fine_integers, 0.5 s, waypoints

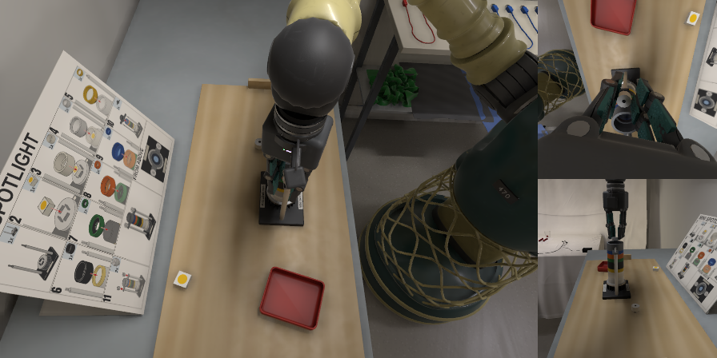R 739 -135 214, 0 0 -100, 70 -72 0, 24. Camera 895 86 655, -25 -46 -85, -91 41 5
73913,-13486,21408,29099,11813,30,2400

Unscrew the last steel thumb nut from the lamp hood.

71828,-13037,21438,18605,25306,106,1622
